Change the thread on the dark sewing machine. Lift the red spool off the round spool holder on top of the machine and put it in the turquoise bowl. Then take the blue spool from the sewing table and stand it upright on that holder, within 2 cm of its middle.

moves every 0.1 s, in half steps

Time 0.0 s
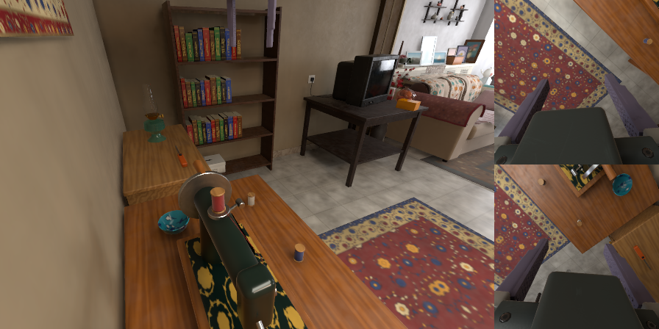C528 R499506405500600500405500532080e484446458 L627504326500600500405500532080e658446372

R500500500500500500482
R496506481495500502500
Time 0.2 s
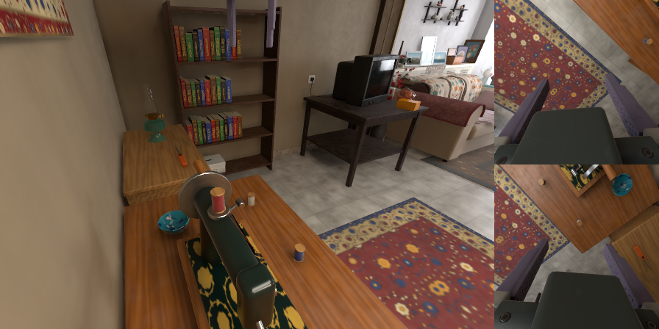C528 R499506404500600500405500532080e484446458 L627504326500600500405500532080e658446372

R491516451485502505500
R489524425476504508500
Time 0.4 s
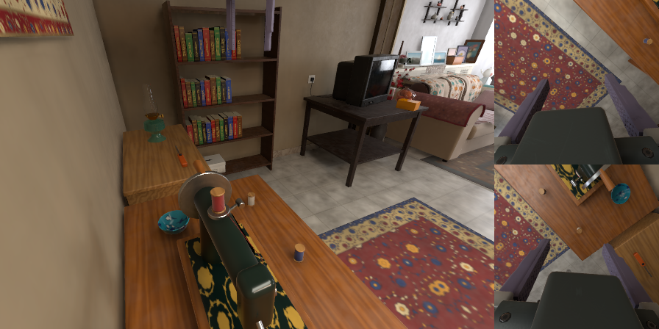C528 R498508398498600494406500533071e485448456 L627505326500600500405500532080e658446372

R486528409470506510500
R484530399467506513500
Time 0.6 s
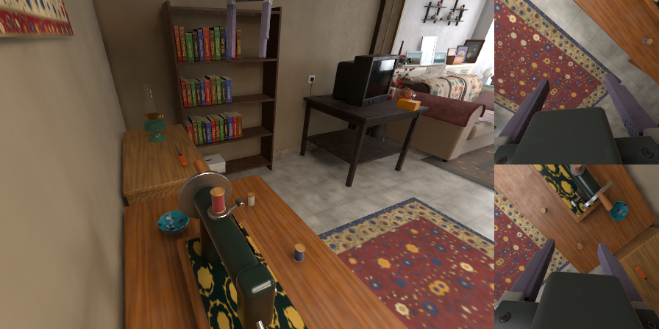C528 R497511388494598483406500535062e486452453 L627504326500600500405500532080e658446372

R482528398467504513500
R477528399464504514500
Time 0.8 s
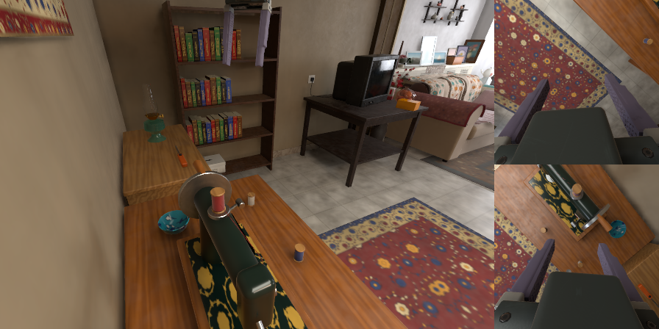C528 R494514378489595472407500536062e489456450 L627504326500600500405500532080e658446372

R472526401466506515500
R472524407469506514500
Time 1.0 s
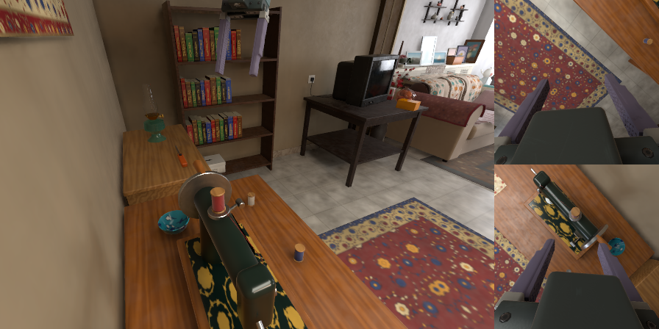C528 R491517367484591462408500539062e492460446 L627505326500600500405500532080e658446372

R471520414470504512500
R474518428474504511500
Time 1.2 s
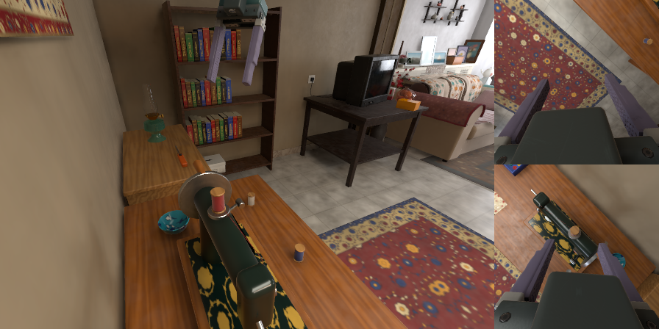C528 R489519359480586453408500540062e495463443 L627505326500600500405500532080e658446372

R480516436477504510500
R487510456484502507500
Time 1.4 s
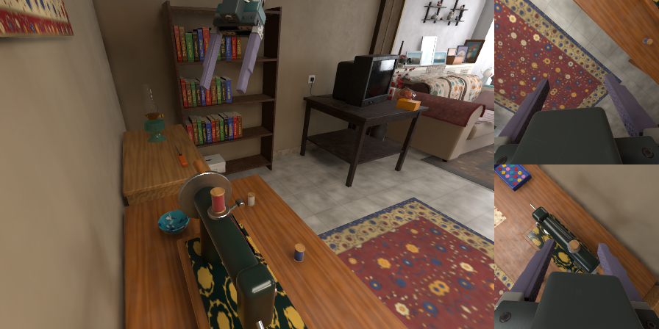C528 R487521353477582448409500541062e497465440 L627504326500600500405500532080e658446372

hold
R498500495
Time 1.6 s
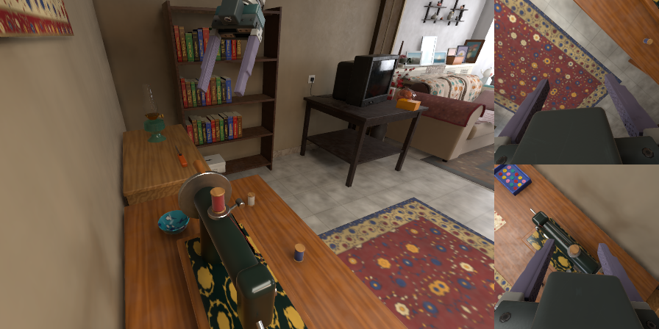C528 R486521352476581446409500541062e498465439 L627505326500600500405500532080e658446372

hold
hold
R500502500 L500504500
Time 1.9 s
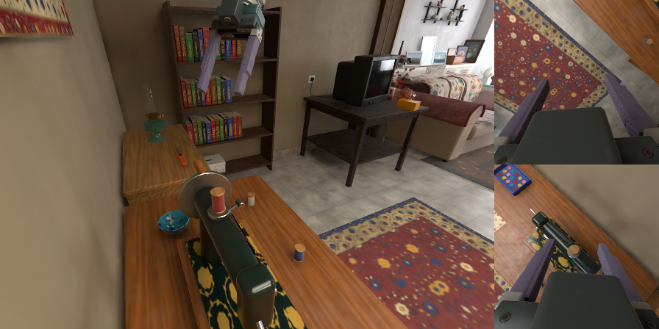C528 R486521352476581446409500541062e498465439 L627505326500600500405500532080e658446372

R500512500e497510501 L500512500e500512500
R500526500e497524501 L500526500e500526500
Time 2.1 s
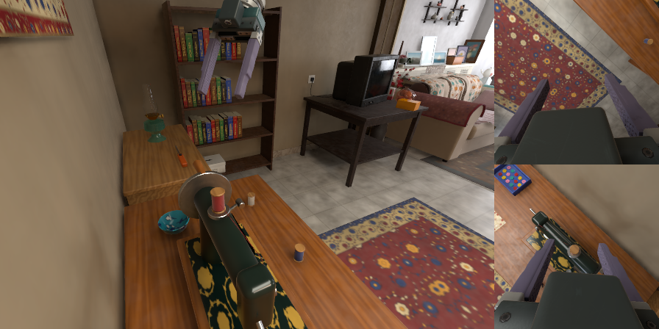C528 R486523352476581446409500541062e498466439 L627506326500600500405500532080e658447372

R499538502e499538502 L500538500e500538500
R500546500e502544501 L500546500e500544500
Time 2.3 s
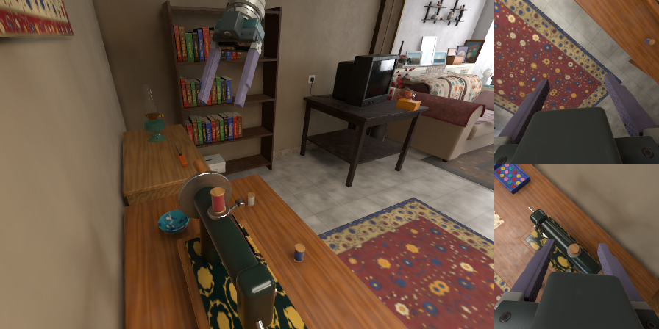C528 R486527352476581446409500541062e498470439 L627511326500600500405500532080e658451372

R500554500e503548499 L500554500e499548502
R500552500e502546501 L500552500e499548502
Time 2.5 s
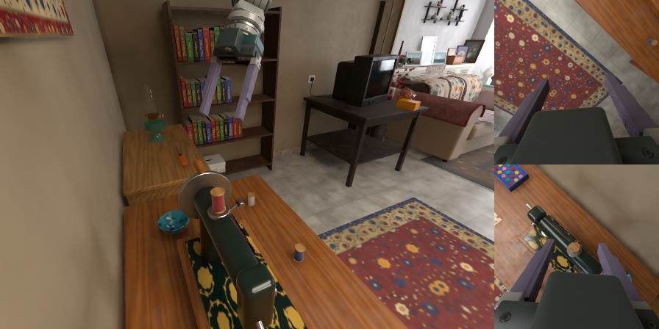C528 R486533352476581446409500541062e499475439 L627517326500600500405500532080e658456372

R500546500e500544500 L500544500e500544500
R500542500e499544502 L500542500e500542500
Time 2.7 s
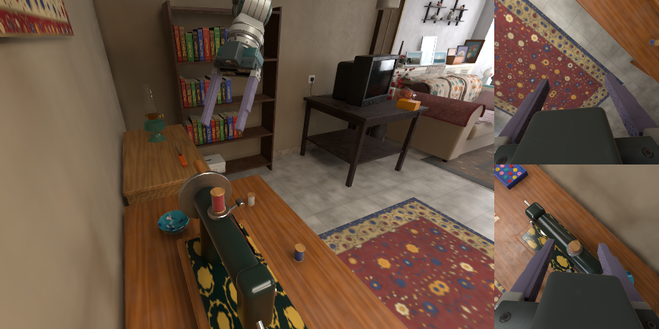C528 R486538352476581446409500541062e499480439 L627521326500600500405500532080e658461372

R500542500e499544502 L500542500e500544500
R500542500e499544502 L500542500e500544500
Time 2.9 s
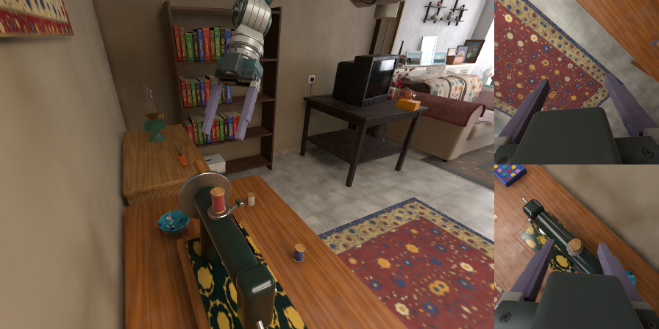C528 R486543352476581446409500541062e499484439 L627526326500600500405500532080e658465372

R500546500e500544500 L500546500e500544500
R500544500e500542500 L500544500e500544500
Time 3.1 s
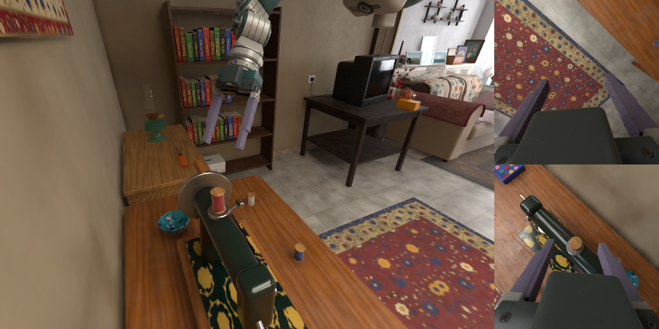C528 R486548352476581446409500541062e499489439 L627531326500600500405500532080e658470372

R500540500e499542502 L500540500e500542500
R500542500e499542502 L500542500e500542500
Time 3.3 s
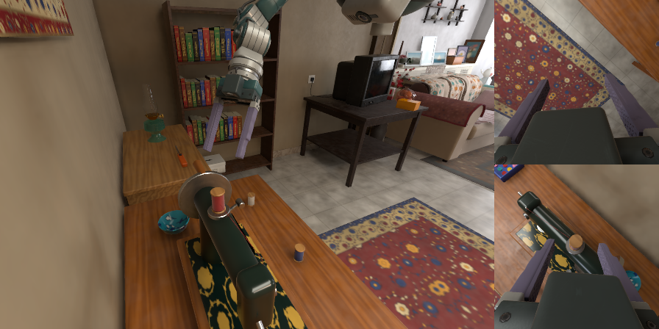C528 R486552352476581446409500541062e499494439 L627535326500600500405500532080e658475372

R500542500e499542502 L500542500e500542500
R500540500e500542500 L500542500e500542500
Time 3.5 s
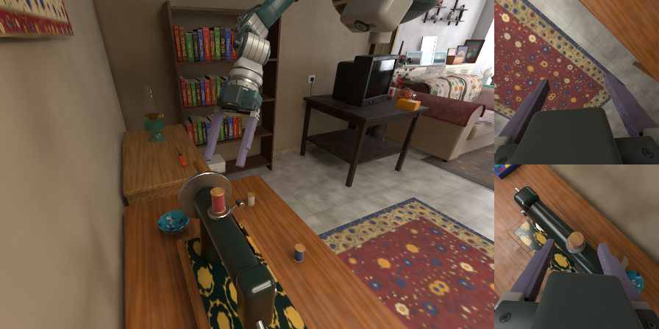C528 R486556352476581446409500541062e499498439 L627540326500600500405500532080e658479372

R500538500e499542502 L500538500e500540500
R502532501e497540503 L500530500e503538499
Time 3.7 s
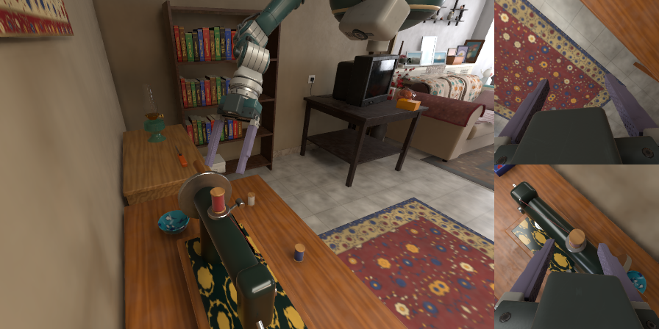C528 R486561352476581446409500541062e499503439 L627544326500600500405500532080e658484372

R500518500e495526502 L500518500e503526499
hold
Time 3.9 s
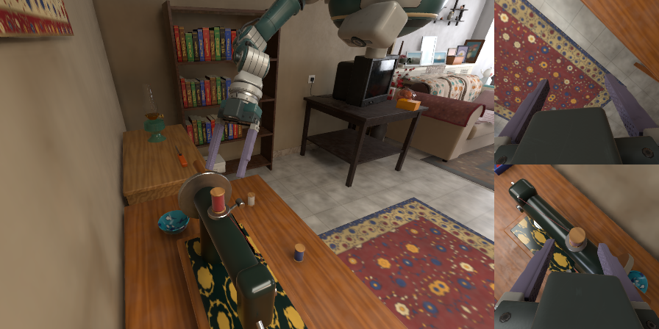C528 R486562352476581446409500541062e498506439 L627545326500600500405500532080e658487372

hold
hold
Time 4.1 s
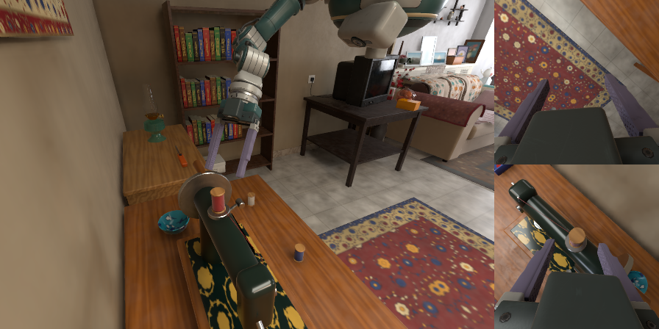C528 R486562352476581446409500541062e498506439 L627545326500600500405500532080e658487372

hold
hold
R495524485
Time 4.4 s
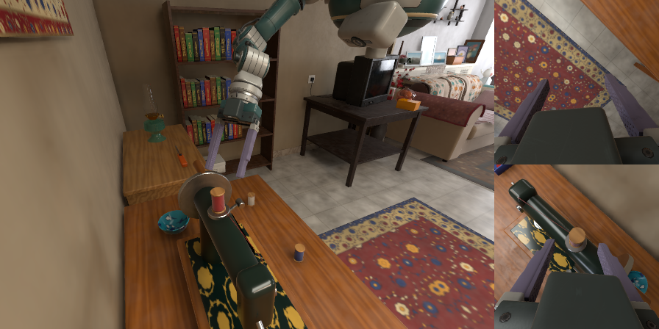C528 R486562352476581446409500541062e498506439 L627545326500600500405500532080e658487372

R488546472 L500500500
R485552466
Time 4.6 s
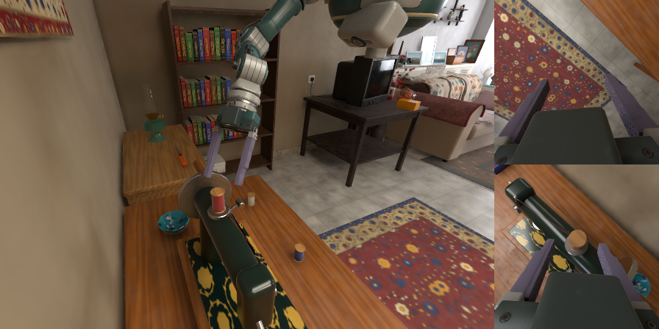C528 R485567349476581446409500541062e500507435 L627545326500600500405500532080e658487372

R486546471497500501488
R490536477
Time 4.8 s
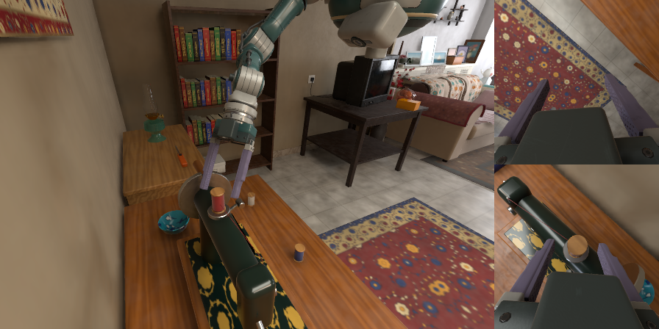C528 R483572345476581446409500541062e503507431 L627545326500600500405500532080e658487372

R493524484
R495510492
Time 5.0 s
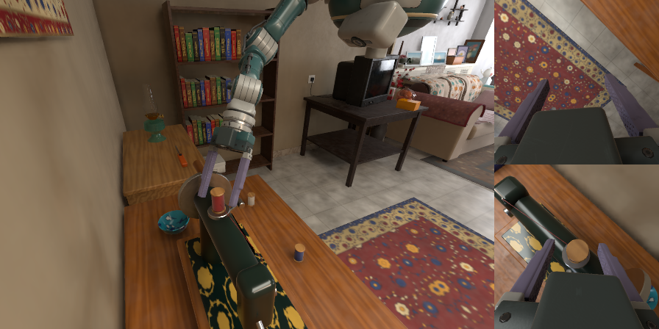C528 R483574344476580446409500541058e505507428 L627545326500600500405500532080e658487372

R499504497
hold
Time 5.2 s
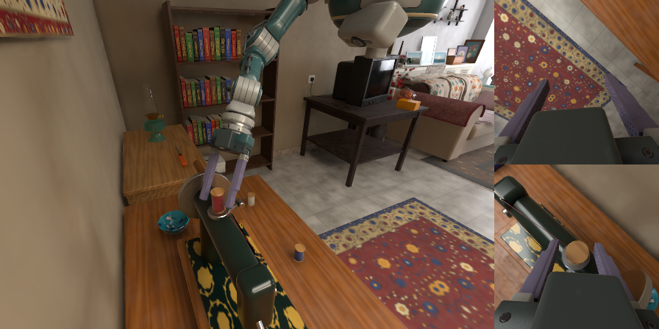C528 R483575343476580446409500541050e506507427 L627545326500600500405500532080e658487372

R500500500500500500460
R500500500500500500460
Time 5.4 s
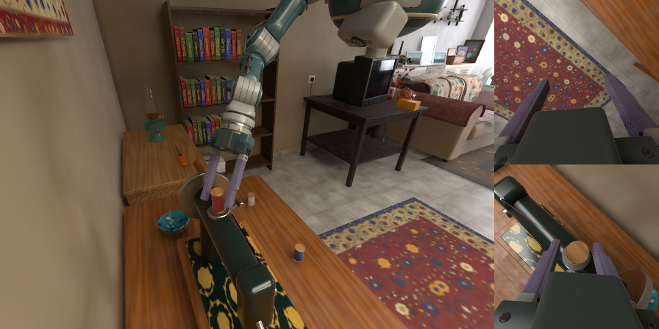C528 R483575343476580446409500541041e506507427 L627545326500600500405500532080e658487372

R500500500500500500460
hold
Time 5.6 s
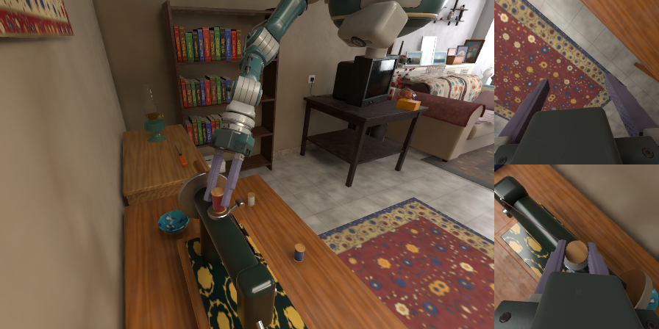C528 R483575343476580446409500541029e506507427 L627545326500600500405500532080e658487372

hold
hold
R500498500
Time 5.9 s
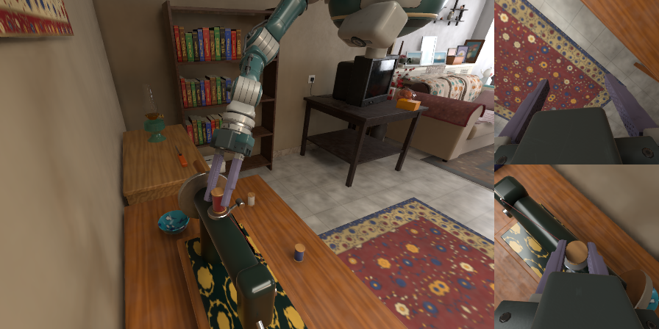C528 R483575343476580446409500541028e506507427 L627545326500600500405500532080e658487372

R500486500
R499472502
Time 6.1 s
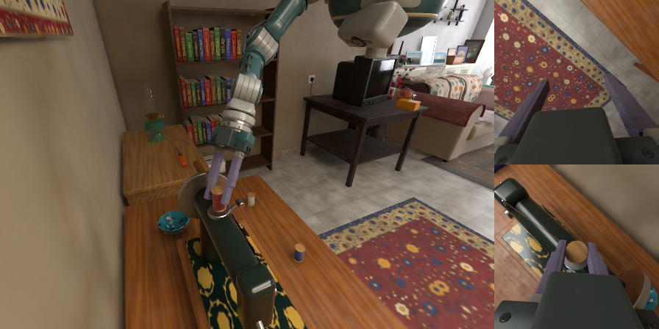C528 R483573343476580445409500541028e505507428 L627545326500600500405500532080e658487372

R500462500
R500460500
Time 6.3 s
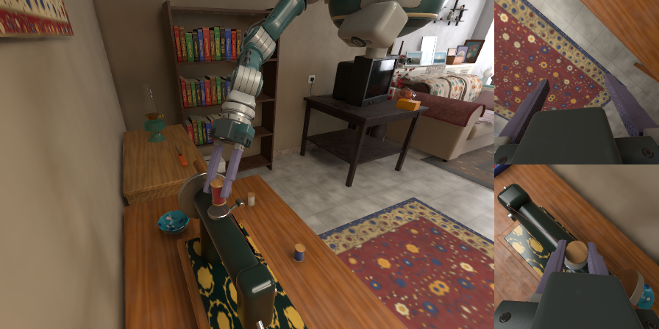C528 R483568343476580446409500541028e504507429 L627545326500600500405500532080e658487372

R500472500
hold
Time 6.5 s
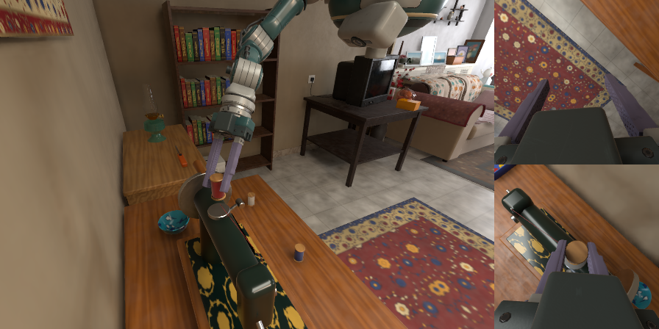C528 R483566343476580446409500541028e502506430 L627545326500600500405500532080e658487372

hold
hold
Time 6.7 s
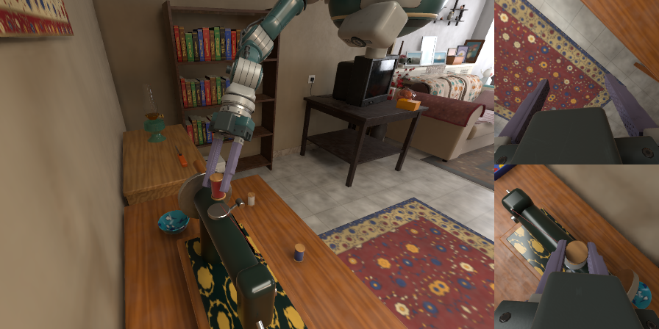C528 R483566343476580446409500541028e502506430 L627545326500600500405500532080e658487372

R476498517500504500500
R452494535502510501500
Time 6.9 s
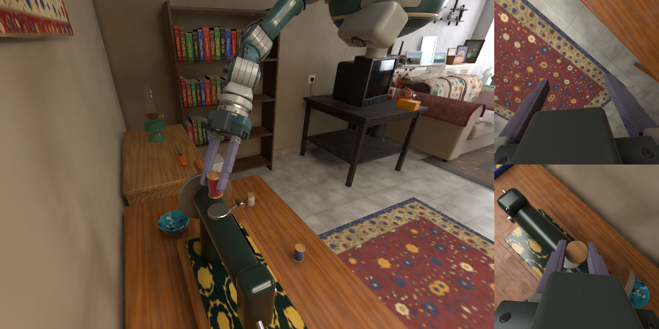C528 R479566346474580446410500543028e501506431 L627545326500600500405500532080e658487372

R428486547502514501500
R416480551500518500500
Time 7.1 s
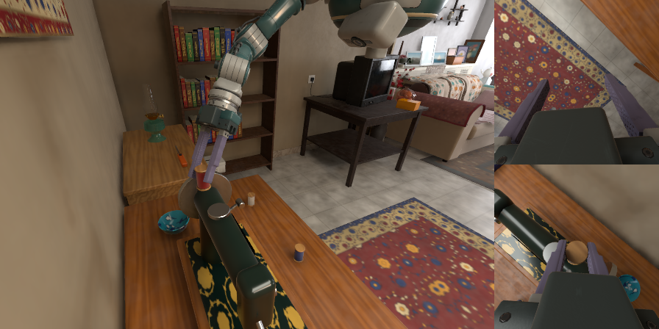C528 R471564351471581448412500548028e499505435 L627545326500600500405500532080e658487372

R408482559500520500500
R414492567500520500500
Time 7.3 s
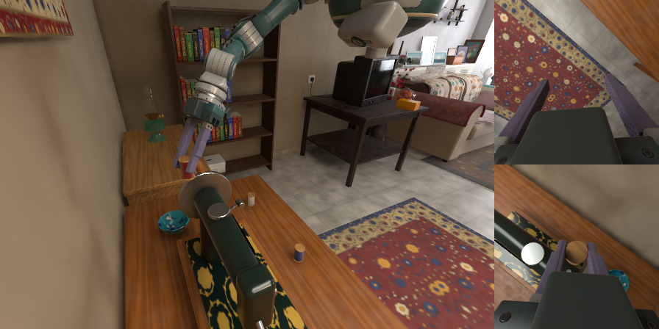C528 R462562357468581450416500554028e495503439 L627545326500600500405500532080e658487372

R421508576500518500500
R429520582500520500500e479484550
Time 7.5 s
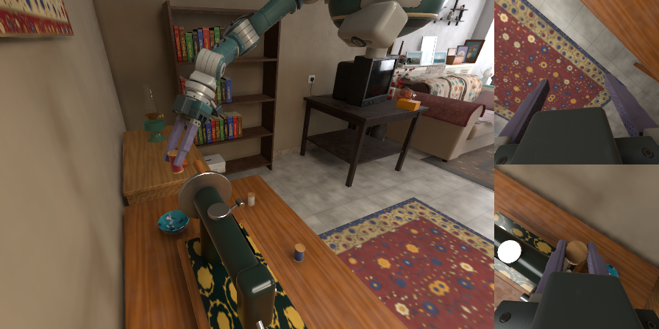C528 R454564366465581452420500560028e493501444 L627545326500600500405500532080e658487372

R441532586502520501500e486488548
R446538588502520501500
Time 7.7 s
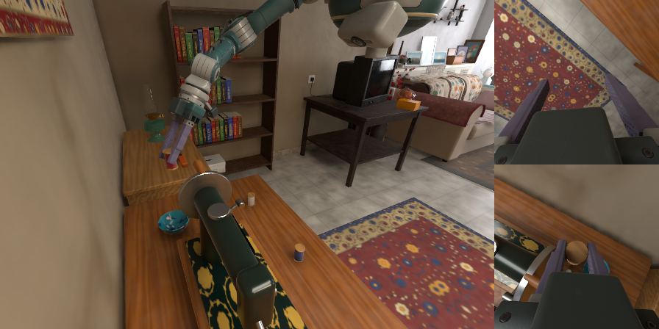C528 R448567375461581456424500565028e491500449 L627545326500600500405500532080e658487372

R450538584500518500500
R453534576500516500500
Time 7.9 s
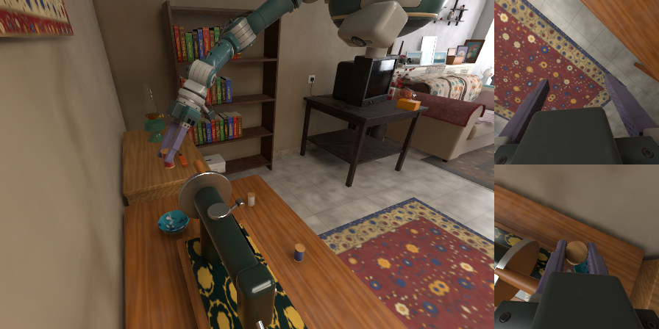C528 R443571384459581458429500570028e490500453 L627545326500600500405500532080e658487372

R460526564500514500500
R465518551502512501500
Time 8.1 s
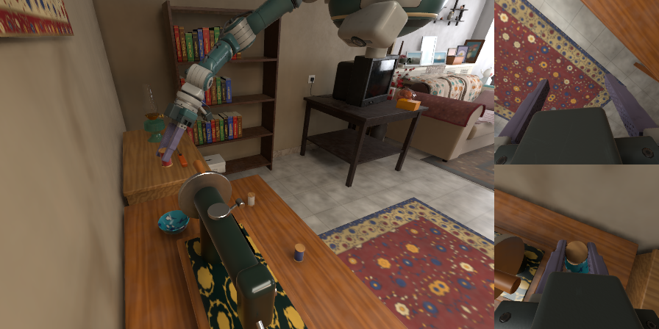C528 R438574390456581460432500574028e490500456 L627545326500600500405500532080e658487372

R478510528
R491504512
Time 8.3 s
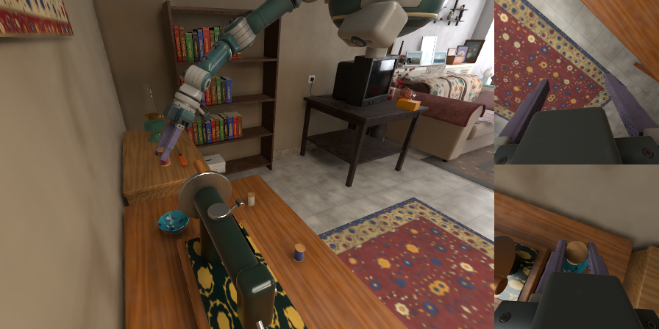C528 R437574393456581461434499575028e490499457 L627545326500600500405500532080e658487372

hold
hold
hold
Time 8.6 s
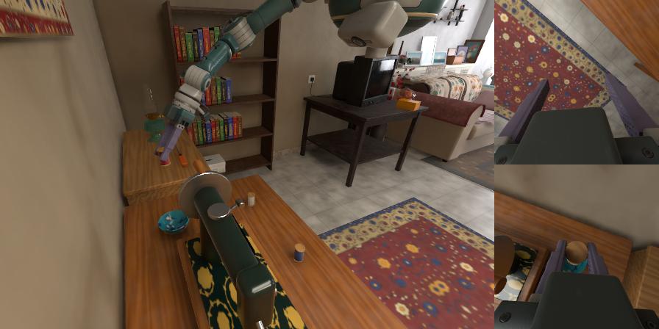C528 R437574393456581461434499575028e490499457 L627545326500600500405500532080e658487372

R501506498 L500506500
R501516498e500514500 L500516500e500516500
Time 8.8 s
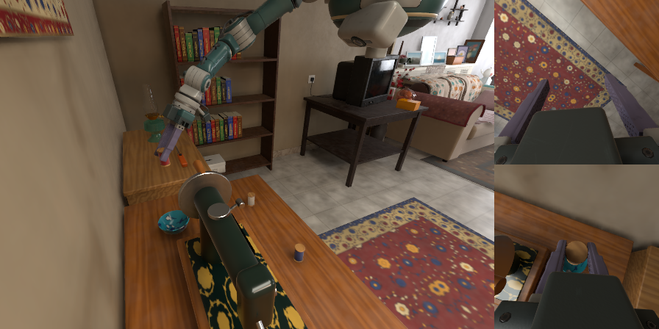C528 R437575393456581461434499575028e490500456 L627546326500600500405500532080e658487372

R500526500e499528504 L500528500e500530500
R499536502e499538504 L500538500e500540500
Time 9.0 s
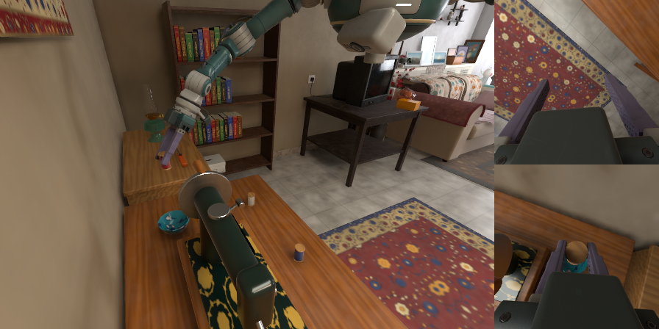C528 R437579393456581461433499575028e490503456 L627550326500600500405500532080e658490372

R500546500e503544499 L500544500e500544500
R500556500e505550493 L500554500e499548502
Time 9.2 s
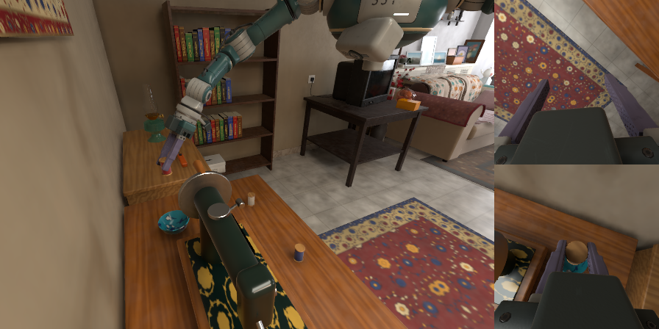C528 R437584393456581461433499575028e490507456 L627555326500600500405500532080e658494372

R500554500e504550495 L500554500e499548502
R500546500e500544500 L500548500e500544500
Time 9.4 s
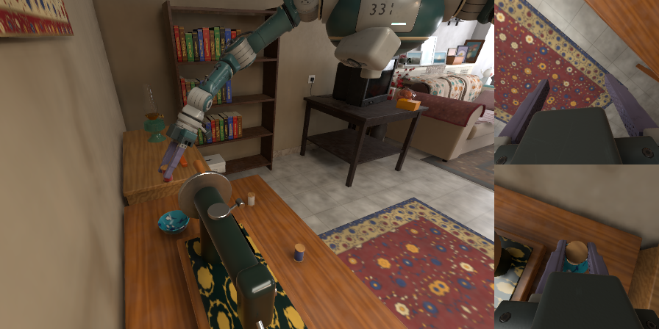C528 R437590393456581461433499575028e491513456 L627561326500600500405500532080e658500372

R500540500e499542502 L500542500e500542500
R500542500e500542500 L500542500e500542500
